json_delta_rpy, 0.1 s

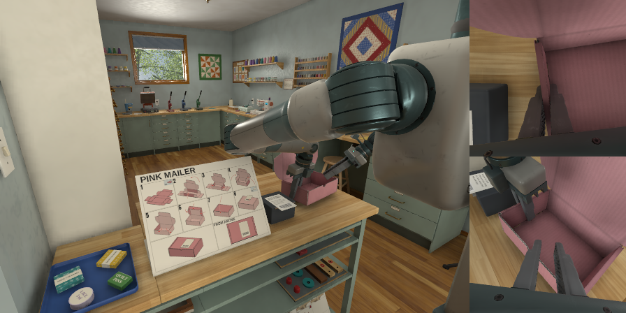R 548 -164 125, 40 64 -66, 84 -54 -1, 22. L 577 -8 38, 20 6 -98, 26 -96 -1, 8. Base. Camera -245 599 544, 89 -34 -30, -37 -93 -1

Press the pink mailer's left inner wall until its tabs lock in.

{"right": {"position": {"x": -3.1, "y": 8.5, "z": -1.4}, "rotation": {"roll": 1.6, "pitch": -1.1, "yaw": -0.2}}, "left": {"grip": 0.00}}
